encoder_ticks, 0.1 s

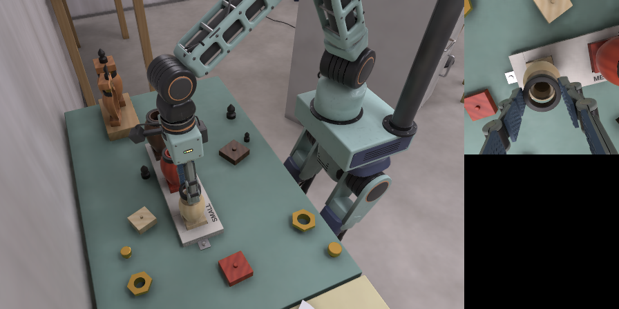R joints -23 26 -12 96 6 59 9, 515 125 1049, -1 0 -100, 0 -100 0, 48. Torso joints 401. Base. Camera 633 652 1673, -28 -65 -70, -92 40 0
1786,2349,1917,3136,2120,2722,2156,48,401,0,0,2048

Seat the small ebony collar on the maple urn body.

1788,2359,1919,3146,2122,2702,2153,38,401,0,0,2048
